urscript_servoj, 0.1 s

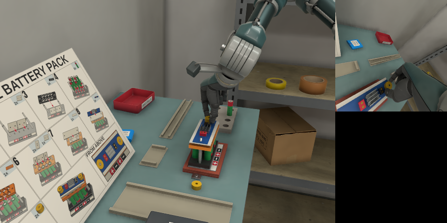R joints 127 34 -127 127 81 -89 139, 455 -148 104, 0 -1 -100, 59 -81 1, 9, tips 15 30 125, 15 64 127, 7 43 74, -10 40 66, -22 39 60. Torso joints 627. Base. Camera 289 666 517, 30 -85 -44, -94 -33 0
servoj([2.2232, 0.5961, -2.2223, 2.2097, 1.4154, -1.5580, 2.4194])
rq_move(232)
set_thumb([0.015, 0.030, 0.125])
set_index([0.015, 0.064, 0.127])
set_middle([0.007, 0.043, 0.074])
set_ring([-0.010, 0.040, 0.066])
set_little([-0.022, 0.039, 0.060])
set_torso([0.627])
set_base([0.000, 0.000, 0.0000])

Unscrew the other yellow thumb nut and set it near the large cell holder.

servoj([2.2094, 0.6374, -2.2026, 2.2401, 1.3582, -1.5504, 2.3494])
rq_move(255)
set_thumb([0.016, 0.039, 0.122])
set_index([0.017, 0.050, 0.123])
set_middle([0.007, 0.043, 0.072])
set_ring([-0.010, 0.040, 0.064])
set_little([-0.021, 0.040, 0.058])
set_base([0.000, 0.000, 0.0003])
